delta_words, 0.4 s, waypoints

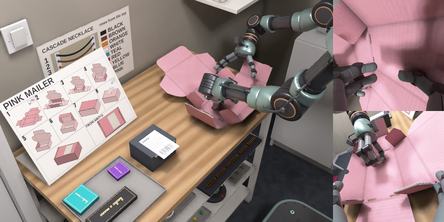R 268 844 1214, -46 59 -67, -66 28 70, 126, tips 0 -93 134, 12 93 135, -12 93 135. L 230 894 1121, 38 70 60, -55 70 -46, 36, tips 0 25 127, 12 -27 131, -12 -28 131. Base. Camera 927, -1 65 76, 100 1 0

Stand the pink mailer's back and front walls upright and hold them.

R right 16 down 8 near 14 tipaway 2 ccw 1 tipleft 1t500500500i500500499m500500500 L right 6 down 15 near 4 tipaway 1 tipright 3 open 15t500515505i500500500m500500500 B500499500
